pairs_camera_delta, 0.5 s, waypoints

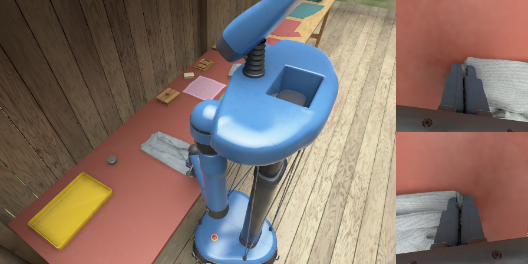R 55 155 1551, -2 66 75, 85 41 -33, 7. L -19 243 1474, -2 66 75, -85 -42 34, 7. Base. Camera 2055, -3 -69 -73

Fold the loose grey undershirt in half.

R: position x=-28 y=-38 z=-14 rotation rx=+1.5 ry=-2.1 rz=+1.9 grip=-1 | L: position x=-28 y=-38 z=-14 rotation rx=+1.2 ry=-2.4 rz=+2.1 grip=+1 | base forward=+0 left=+0 turn_left=+0.0
